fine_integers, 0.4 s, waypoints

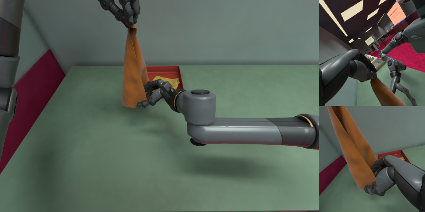R 488 56 169, 10 81 -57, 99 -13 -1, 40, tips 17 19 124, 26 75 125, 6 75 125, -15 76 121. L 501 70 414, -17 -47 -86, 28 82 -50, 0, tips 17 -39 125, 24 -52 125, 6 -50 126, -13 -48 121. Base. Head 0 49. Camera 128 0 535, 66 0 -75, 0 -100 0
48837,5617,16924,-17619,-15441,-9118,3955,1691,1871,12361,2605,7464,12483,560,7488,12463,-1516,7585,12139,50115,7031,41379,-4869,-29029,7835,0,1651,-3883,12477,2395,-5241,12483,560,-5029,12634,-1261,-4757,12109,0,0,0,-10,8491

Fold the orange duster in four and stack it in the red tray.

48874,6103,16996,-17634,-15417,-9270,2790,1691,2371,12361,2487,6716,12484,560,6821,12464,-1396,6766,12140,50104,7030,41335,-4874,-29031,7836,0,1941,-6149,11605,2294,-4131,12082,560,-4157,12191,-1300,-4787,12096,95,0,-4,-10,8500
